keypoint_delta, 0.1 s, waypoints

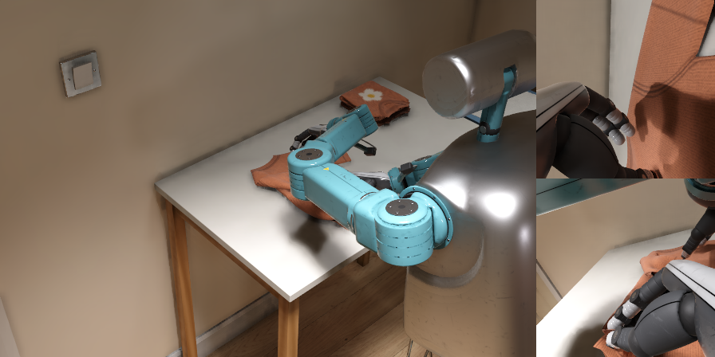R 165 1049 1271, -68 45 -58, -65 0 76, 0, tips 15 38 125, 21 50 125, 5 49 126. L 84 1062 1476, -59 79 -18, 29 0 -96, 40, tips 15 -19 124, 21 -74 126, 4 -75 125. Base. Camera 1097, 0 60 80, 100 0 0

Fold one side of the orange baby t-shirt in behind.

R500501500500498500500498500t506542477i497475486m500484490 L495476501515512509519513501t500501500i500500500m500499500 B500500500
